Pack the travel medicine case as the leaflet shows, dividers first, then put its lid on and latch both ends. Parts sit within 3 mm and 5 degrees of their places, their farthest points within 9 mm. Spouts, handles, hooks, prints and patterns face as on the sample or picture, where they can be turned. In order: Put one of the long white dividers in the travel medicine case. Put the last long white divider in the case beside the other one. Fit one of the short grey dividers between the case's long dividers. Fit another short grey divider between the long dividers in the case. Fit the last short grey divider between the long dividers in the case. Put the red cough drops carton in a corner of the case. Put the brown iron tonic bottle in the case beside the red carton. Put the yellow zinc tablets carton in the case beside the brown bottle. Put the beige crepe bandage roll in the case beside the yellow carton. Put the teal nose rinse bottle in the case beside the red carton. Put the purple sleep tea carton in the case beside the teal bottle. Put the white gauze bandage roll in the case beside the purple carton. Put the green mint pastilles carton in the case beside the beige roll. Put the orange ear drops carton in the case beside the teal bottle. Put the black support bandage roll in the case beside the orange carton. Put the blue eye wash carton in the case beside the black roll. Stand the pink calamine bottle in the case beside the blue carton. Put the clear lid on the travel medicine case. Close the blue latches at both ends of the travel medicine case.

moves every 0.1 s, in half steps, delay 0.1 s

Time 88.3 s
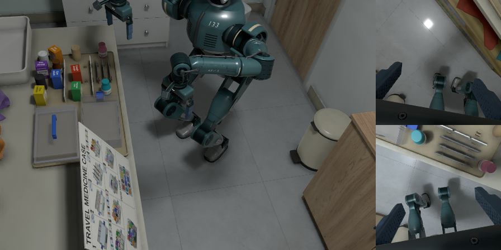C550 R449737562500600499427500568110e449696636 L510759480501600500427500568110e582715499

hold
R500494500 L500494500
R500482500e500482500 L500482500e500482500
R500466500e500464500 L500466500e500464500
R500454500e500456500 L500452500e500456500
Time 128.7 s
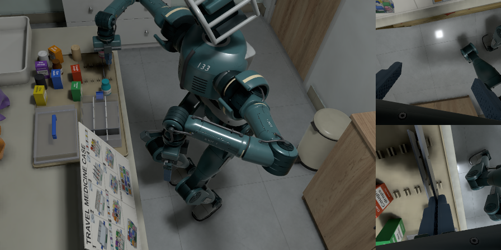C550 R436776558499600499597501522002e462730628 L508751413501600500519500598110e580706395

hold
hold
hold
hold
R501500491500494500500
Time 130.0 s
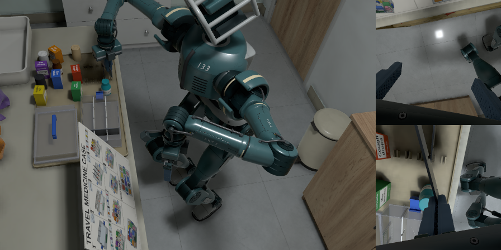C550 R438773541499600501582500558002e447723615 L508751413501600500519500598110e580706395

R508500444501464502500
R508500442501462502500
R508502444500462500500
R508502444500464500500
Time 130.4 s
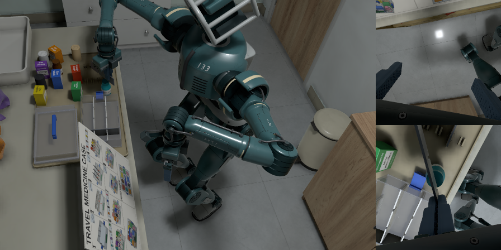C550 R440774529497600502562500578002e438718603 L508751413501600500519500598110e580706395

R508500444501464502500
R508500442501462502500
R508502442500462500500
R508502442498464501500
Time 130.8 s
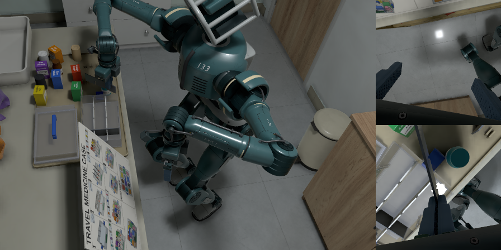C550 R442774516496600502537500593002e432716589 L508751413501600500519500598110e580706395

R508500444499464503500
R508500444501462502500
R508500444500464500500e491488444
R508502444498464501500
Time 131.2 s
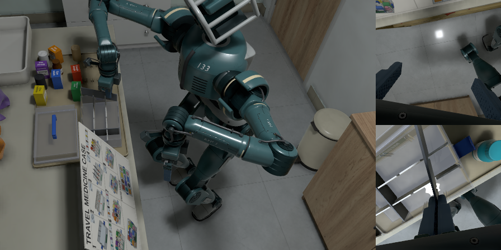C550 R444774504495600501510500600002e429715576 L508751413501600500519500598110e580706395

R508502449499466503500
R505502460499474503500
R503500473500484500500
R502498487500492500500
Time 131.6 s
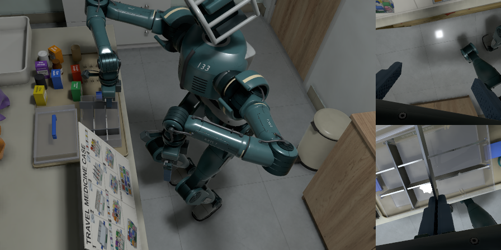C550 R446774493494600499485500599002e428713565 L508751413501600500519500598110e580706395

hold
hold
hold
hold
R500526500
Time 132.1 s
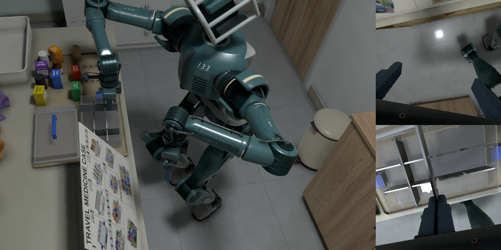C550 R446774491494600499482500598002e428713563 L508751413501600500519500598110e580706395

R500546500
R501540502
R501522502
R503512501
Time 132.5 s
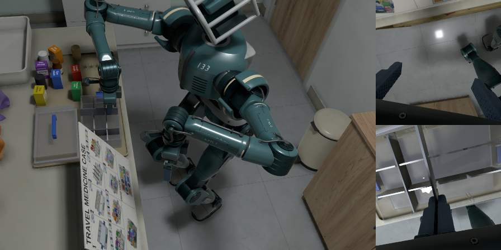C550 R446781491494600499482500598002e427717563 L508751413501600500519500598110e580706395

R504510501499500498500
R503510501501500496500
R500512500502500493500
R497516499501500491500
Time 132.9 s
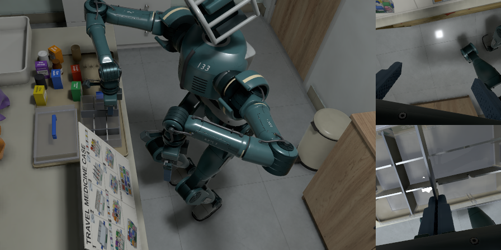C550 R446784491495600499482500598002e427718563 L508751413501600500519500598110e580706395

R497520499501500491500
R498526501
R500530500
R500528500
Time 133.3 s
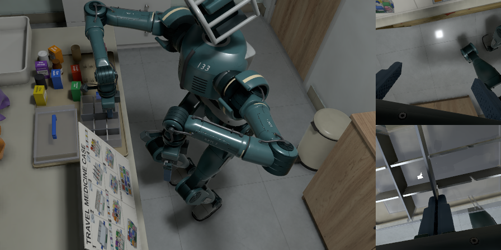C550 R446788491501600500482500598002e427721563 L508751413501600500519500598110e580706395

R500524500
R500520500
R500512500
R500506500
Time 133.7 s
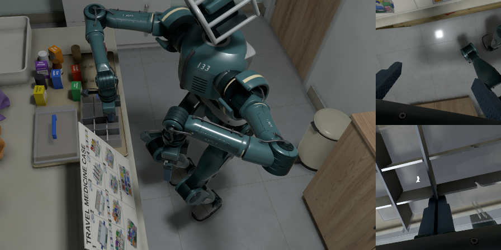C550 R446794491501600500482500598002e427724562 L508751413501600500519500598110e580706395

R500502500
hold
hold
R500500500499500498512
hold
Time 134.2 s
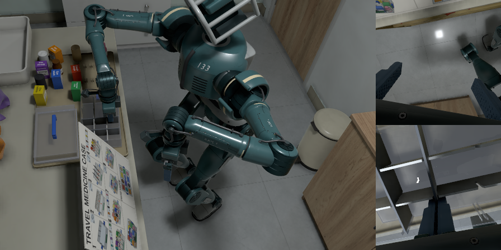C550 R446794491500600500482500598002e427724562 L508751413501600500519500598110e580706395

hold
hold
R500492500
R500478500e501482502
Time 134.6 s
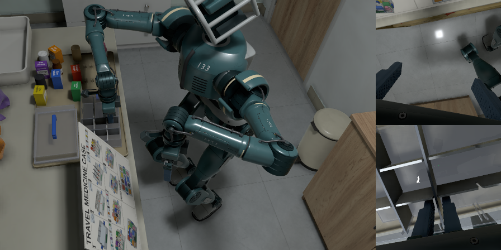C550 R446794491501600499482501598014e427724562 L508751413501600500519500598110e580706395

R500452500
R500426500
R496422514502508499500
R492438532502522499500
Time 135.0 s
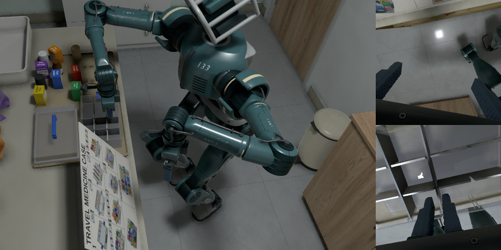C550 R446784491501600499482501598014e427719563 L508751413501600500519500598110e580706395

R489464546500532500500
R488486551500536500500
R487500553501536502500
R487504553501534502500
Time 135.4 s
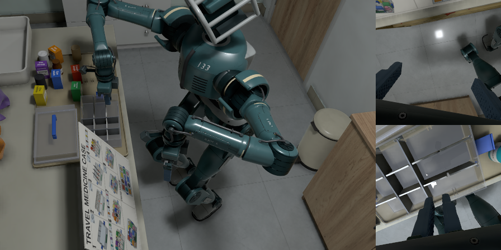C550 R444775500501600499503501600014e428716574 L508751413501600500519500598110e580706395

R487504553500534500500
R486506551502536499500
R486506551502536499500
R489506553500534500500e522504556
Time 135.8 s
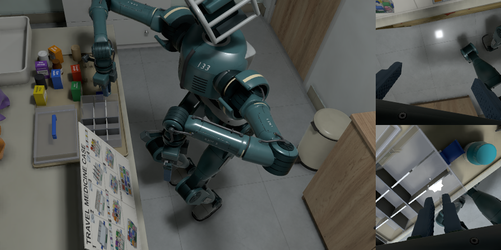C550 R441776512500600499530501595014e431717586 L508751413501600500519500598110e580706395

R487504553500536500500
R487504553500536500500
R486504551502534499500
R487504553503534501500
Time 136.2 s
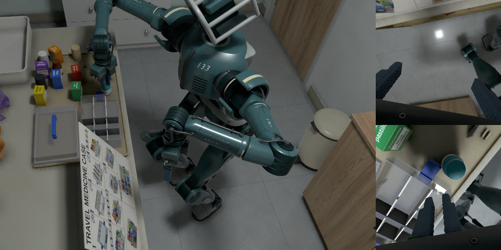C550 R438777523500600499554501584014e436719599 L508751413501600500519500598110e580706395

R486504551501536502500
R486506551500536500500
R487506553500534500500
R487504553500534500500
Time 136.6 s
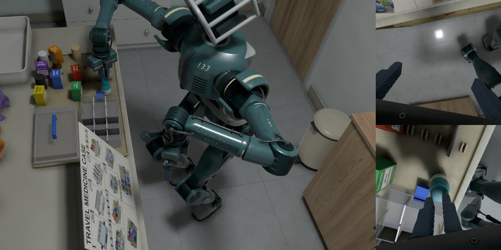C550 R435778535500600499575501566014e443722610 L508751413501600500519500598110e580706395

R488504551500536500500
R488504551503536501500
R486504551503534501500
R486506551500532500500
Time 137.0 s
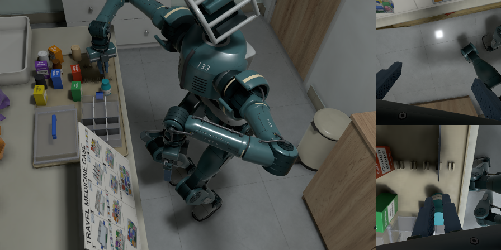C550 R432779546500600499590501544014e451726619 L508751413501600500519500598110e580706395

R489504542500528500500
R493502530500520500500
R495502517500510500500
hold
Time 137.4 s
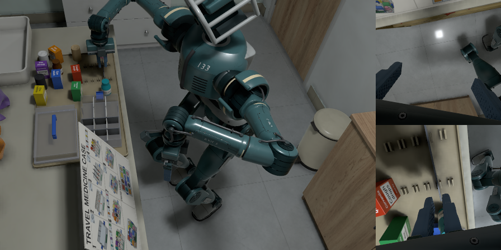C550 R430780555499600499597501524014e458728625 L508751413501600500519500598110e580706395

hold
hold
R500516500
R500536500
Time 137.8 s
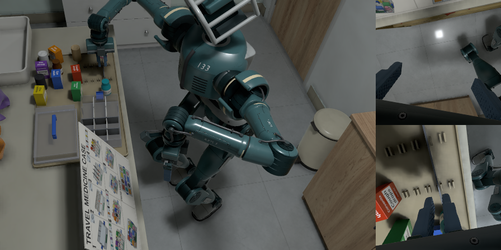C550 R429780556499600499597501523014e459728626 L508751413501600500519500598110e580706395

R500550500
R500556500
R500550500
R500538500
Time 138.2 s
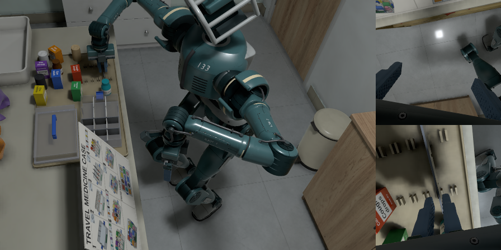C550 R429790556500600499597501523014e459729625 L508751413501600500519500598110e580706395

R502520499
R500506500
R500500500
hold
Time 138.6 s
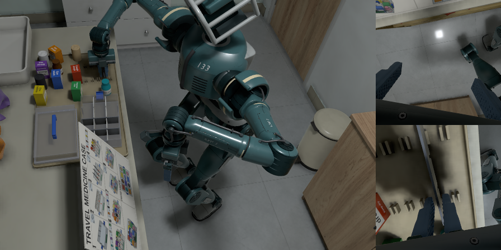C550 R429796556499600499597501523014e458729625 L508751413501600500519500598110e580706395

R500500500500500500486
hold
hold
hold
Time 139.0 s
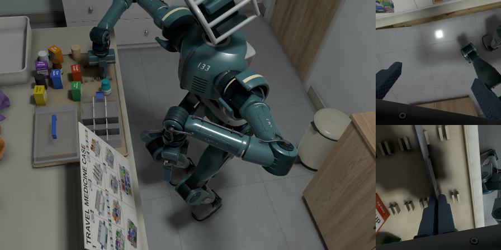C550 R429796556500600499597501523003e458729625 L508751413501600500519500598110e580706395

R500498500
R500488500
R500472500
R500452500
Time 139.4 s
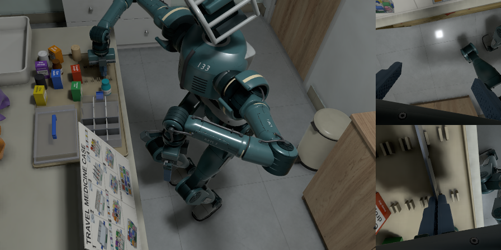C550 R429794556500600499597501523002e458729625 L508751413501600500519500598110e580706395

R500436500
R500428500
R500430500
R500448500
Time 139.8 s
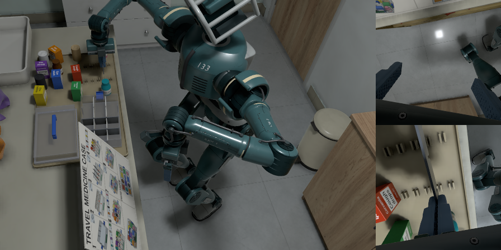C550 R429779556499600499597501523002e459728626 L508751413501600500519500598110e580706395

R500466500
R500484500
R500496500
hold
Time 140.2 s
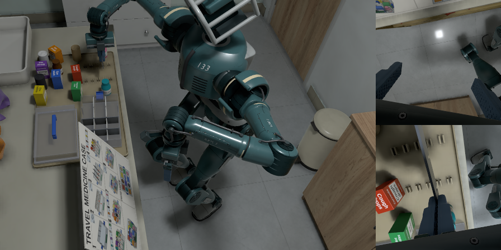C550 R429773556499600499597501523002e459728625 L508751413501600500519500598110e580706395

hold
R502500493502494499500
R503500484502488499500
R507502472501478502500
R510502463501468502500
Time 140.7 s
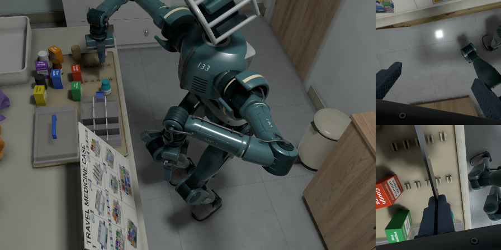C550 R430773554500600500596500529002e457727624 L508751413501600500519500598110e580706395

R511500458502464499500
R510500456502462499500
R511502458500462500500
R513502457500462500500
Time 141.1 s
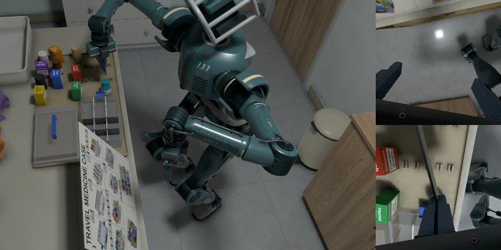C550 R432773545499600501584500554002e450725618 L508751413501600500519500598110e580706395

R513502457500462500500
R512502456501464502500
R512500456501464502500
R511500458500462500500
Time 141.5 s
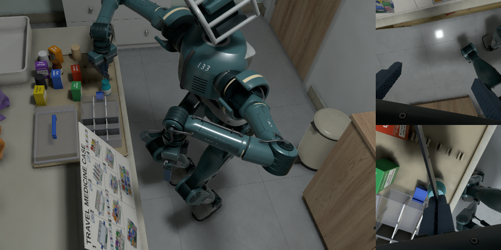C550 R435774535498600501565501576002e443724610 L508751413501600500519500598110e580706395

R511502458500464500500e475486458
R511502458501464502500
R511500458501462502500
R513500457500464500500
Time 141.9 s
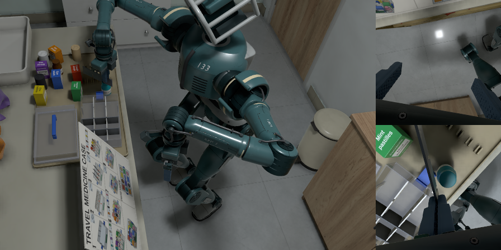C550 R438774526496600501541500591002e437721601 L508751413501600500519500598110e580706395

R512500456500464500500
R512502456499462503500
R510502456499462503500
R511500458501464502500
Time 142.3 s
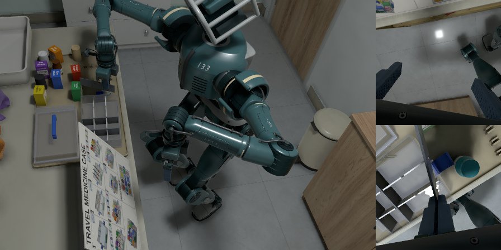C550 R440774516495600500513500599002e433721591 L508751413501600500519500598110e580706395

R511500458501464502500
R512502460498466501500
R508502470498474501500
R506500481500484500500
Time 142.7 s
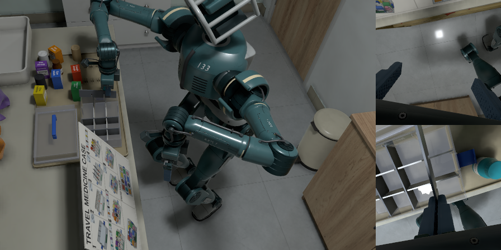C550 R443774507494600499487500599002e429720582 L508751413501600500519500598110e580706395

R503500490500492500500
hold
hold
R498524501e500502500
